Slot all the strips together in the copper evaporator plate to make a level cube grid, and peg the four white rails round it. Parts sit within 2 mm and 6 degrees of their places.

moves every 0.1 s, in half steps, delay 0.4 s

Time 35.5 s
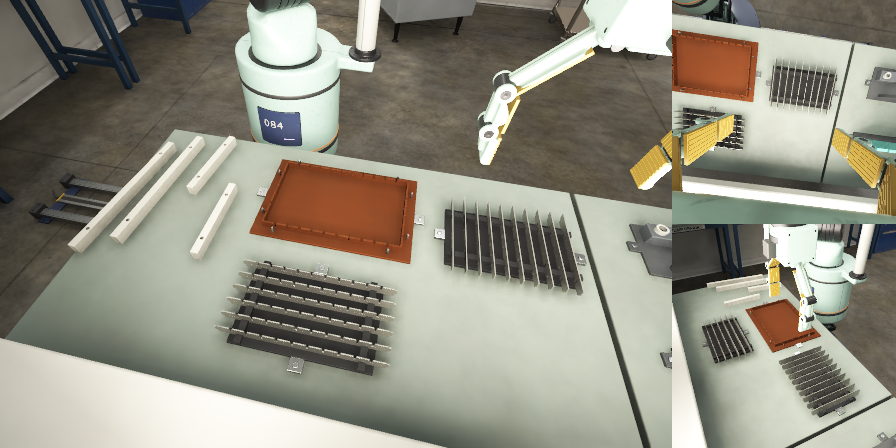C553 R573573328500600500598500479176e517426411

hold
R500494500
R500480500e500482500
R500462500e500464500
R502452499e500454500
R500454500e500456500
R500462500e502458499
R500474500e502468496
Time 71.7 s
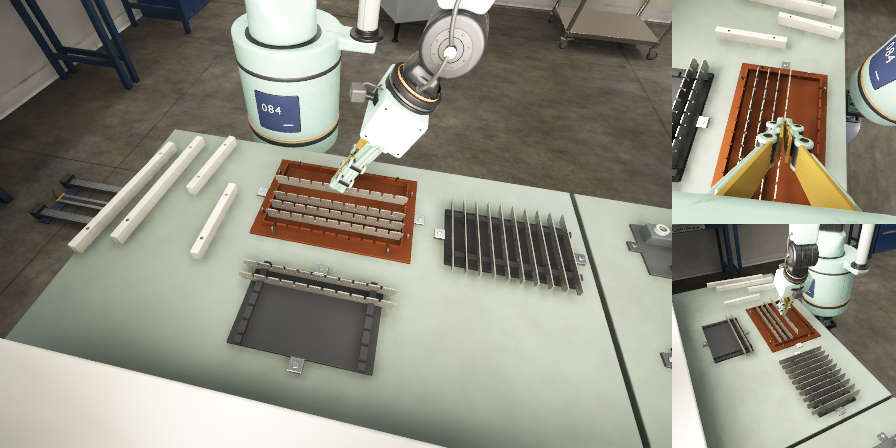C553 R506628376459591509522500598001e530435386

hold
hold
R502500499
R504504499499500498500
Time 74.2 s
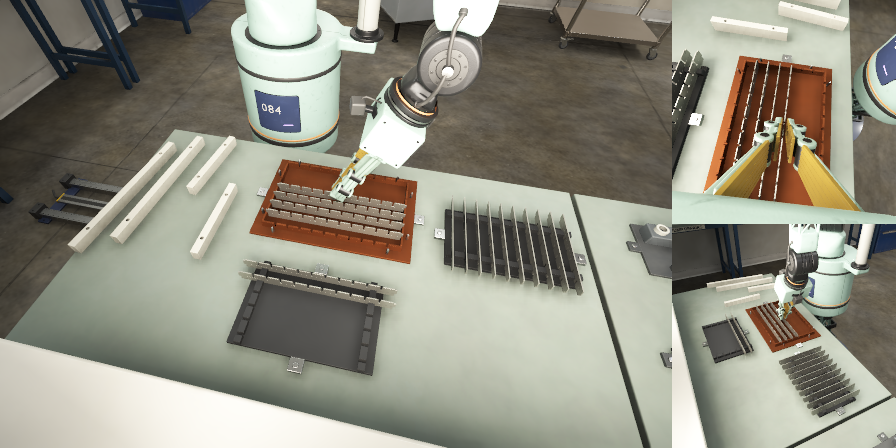C553 R507634376459591509522500598013e533440382

R499464496
R494452474
R488456446
R482470420
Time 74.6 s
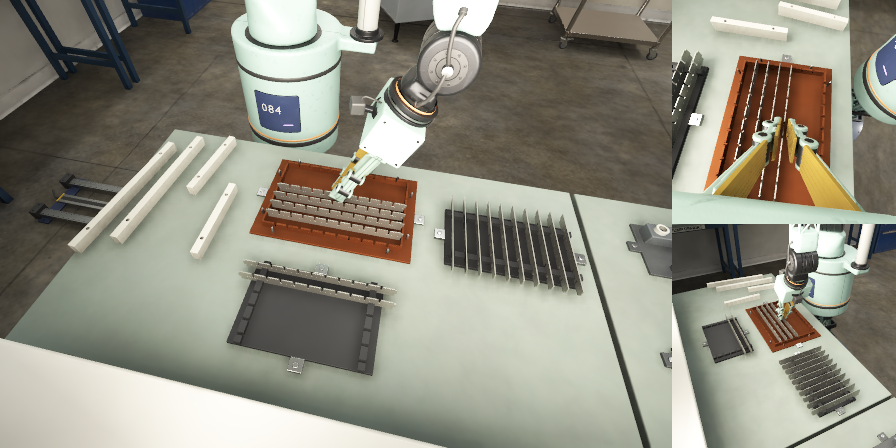C553 R507633376459591509522500598013e533440382

R479484407
R477496398
R476500399
R476502399
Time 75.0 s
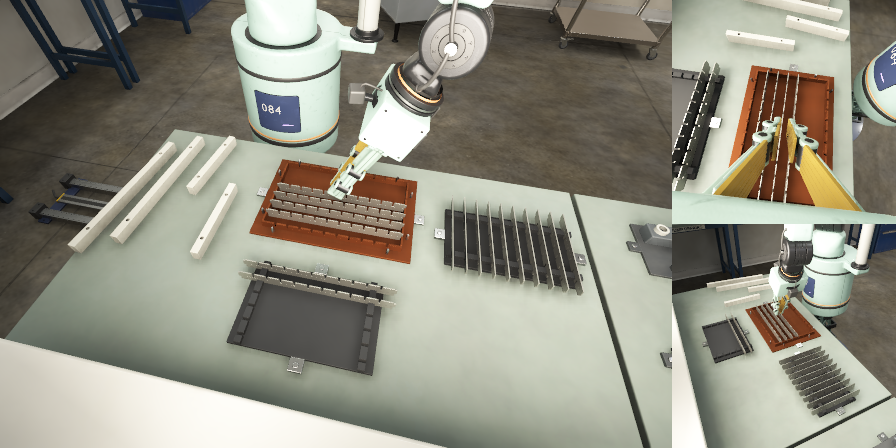C553 R505624368459591509522500598013e526433386

R477502398
R477502398
R478504399
R480508411
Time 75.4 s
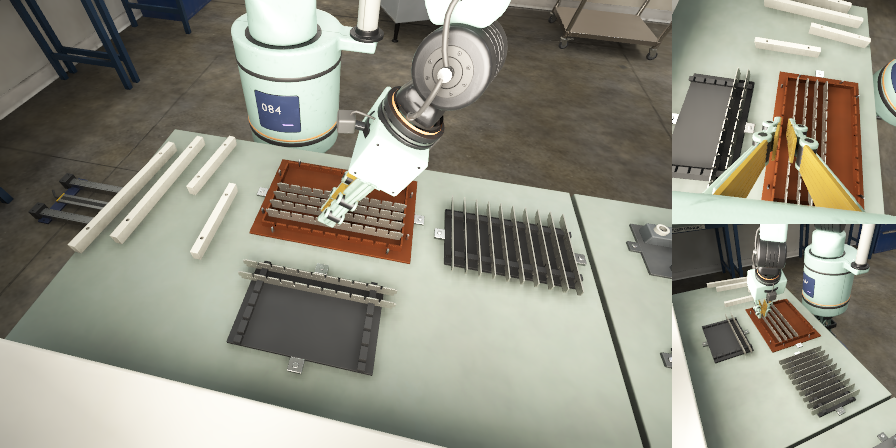C553 R501623351460591511522498597013e518436379

R483512427
R488518453
R494522477
R498518491
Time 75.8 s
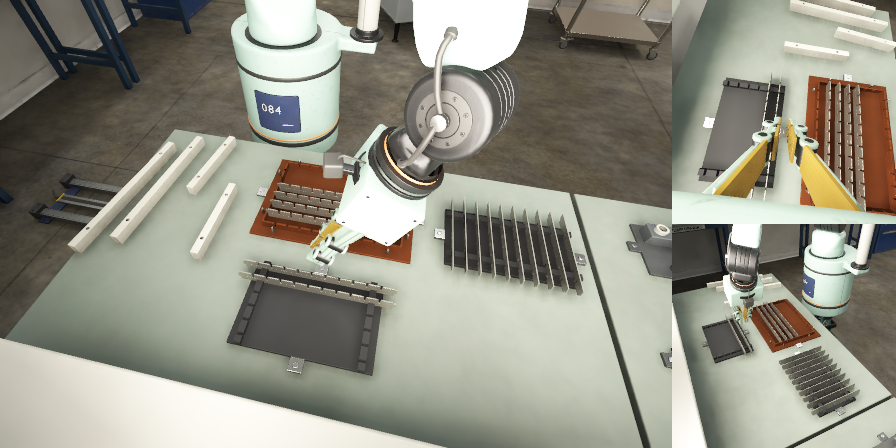C553 R496623327459591511523498597013e512441370

R499510496
R500504500
hold
hold
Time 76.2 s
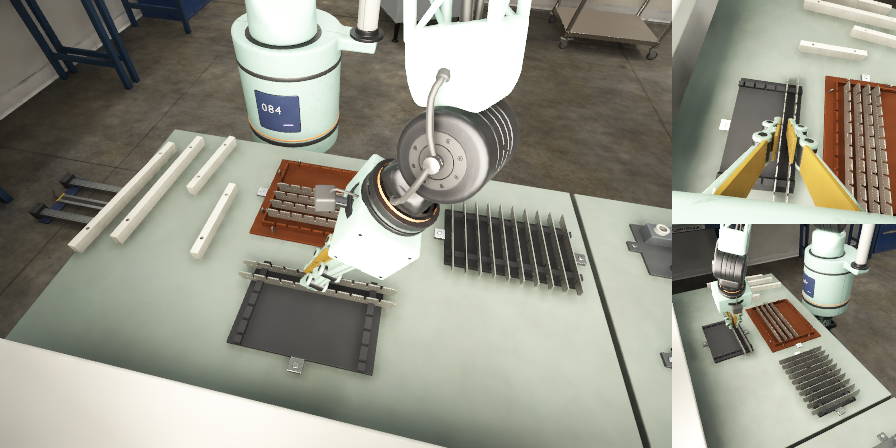C553 R494627319459591511522499597013e510447364

R500500500
R500502500
R500512500
R500520500
